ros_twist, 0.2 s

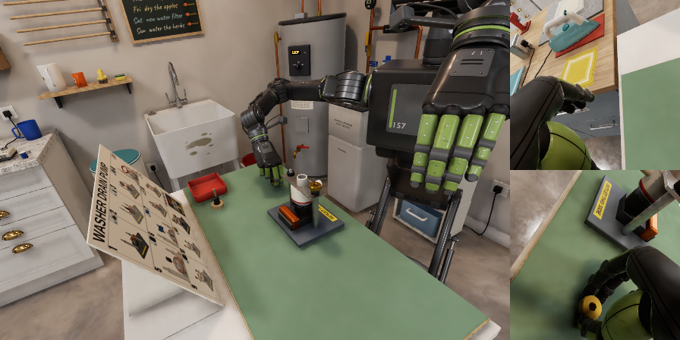R 335 -346 27, 2 1 -100, 49 87 1, 19, tips 15 30 124, 24 64 125, 6 64 125, -10 43 56, -22 42 51. L 526 94 304, 0 0 -100, -100 0 0, 96, tips 15 12 123, 21 -106 124, 4 -106 125, -13 -107 122, -28 -104 102. Base. Camera 911 131 496, -62 -61 -49, -64 76 -12

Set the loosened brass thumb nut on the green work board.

right_twist: {linear: {x: 0.000, y: 0.002, z: 0.029}, angular: {x: 0.00, y: 0.01, z: -0.14}}
right_gripper: {position: 0.025}
right_thumb: {thumb_x: -0.002, thumb_y: -0.035, thumb_z: 0.004}
right_index: {index_x: 0.002, index_y: 0.024, index_z: 0.003}
right_middle: {middle_x: 0.000, middle_y: 0.023, middle_z: 0.003}
right_ring: {ring_x: 0.000, ring_y: 0.000, ring_z: 0.000}
right_little: {little_x: 0.000, little_y: 0.000, little_z: 0.000}
left_twist: {linear: {x: 0.000, y: 0.000, z: 0.000}, angular: {x: 0.00, y: 0.00, z: 0.00}}
left_gripper: {position: 0.096}
left_thumb: {thumb_x: 0.000, thumb_y: 0.000, thumb_z: 0.000}
left_index: {index_x: 0.000, index_y: 0.000, index_z: 0.000}
left_middle: {middle_x: 0.000, middle_y: 0.000, middle_z: 0.000}
left_ring: {ring_x: 0.000, ring_y: 0.000, ring_z: 0.000}
left_little: {little_x: 0.000, little_y: 0.000, little_z: 0.000}
cmd_vel: {linear: {x: 0.000, y: 0.000}, angular: {z: 0.00}}
